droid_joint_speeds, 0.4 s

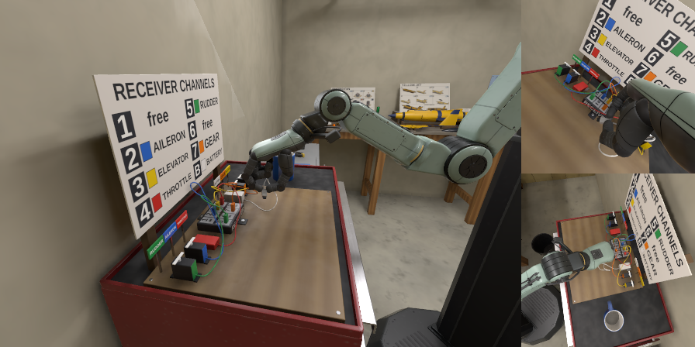R joints 25 20 99 6 -72 -1, 689 -230 73, 19 0 -98, 92 -36 18, 0, tips 22 42 129, 24 68 131, 8 54 76, -13 52 68. Torso joints 769. Camera 888 269 345, -33 -86 -38, -93 37 -2

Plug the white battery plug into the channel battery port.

[0.12, -0.05, -0.07, 0.55, 0.34, -1.47, 1.00, 0.000, 0.000, 0.000, 0.000, 0.000, 0.000, 0.000, 0.000, 0.000, 0.000, 0.000, 0.000, 0.000]
